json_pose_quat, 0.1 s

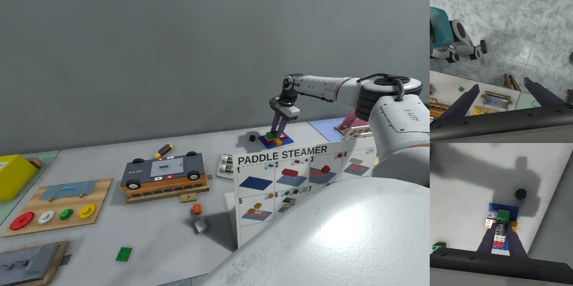R 460 -625 51, 0 -1 -100, 97 -24 0, 31. L 254 432 304, 0 0 -100, 0 100 0, 128. Base. Head -33 43. Camera 139 -45 530, 61 -40 -68, -55 -84 0
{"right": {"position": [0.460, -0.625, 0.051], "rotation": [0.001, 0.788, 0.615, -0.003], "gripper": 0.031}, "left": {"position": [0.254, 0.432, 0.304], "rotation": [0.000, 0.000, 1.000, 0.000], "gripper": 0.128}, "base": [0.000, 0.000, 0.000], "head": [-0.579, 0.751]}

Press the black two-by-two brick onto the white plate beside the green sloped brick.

{"right": {"position": [0.460, -0.625, 0.049], "gripper": 0.000}, "head": [-0.577, 0.751]}
